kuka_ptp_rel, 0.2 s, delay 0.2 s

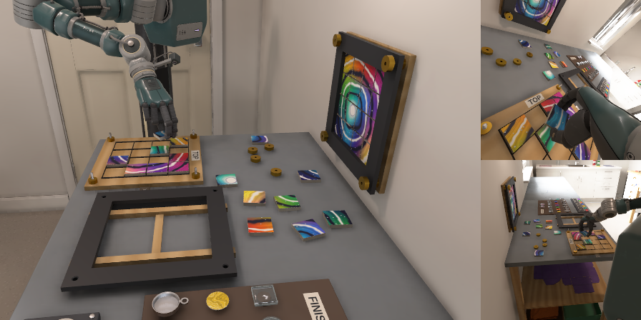R joints 66 98 -85 120 42 -46 66, 447 -433 78, 11 -3 -99, 93 -34 12, 43, tips 16 21 124, 23 79 125, 7 79 125, -10 43 55, -22 42 51. Torso joints 666. Base. Camera 1139 -1023 452, -53 71 -46, 79 61 2

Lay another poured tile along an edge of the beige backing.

PTP_REL {A1 -0.26, A2 4.43, A3 -2.31, A4 1.40, A5 -4.29, A6 -1.43, A7 7.05}
GRIP(28.2)
SET_middle({middle_x -0.8, middle_y -1.0, middle_z -0.3})
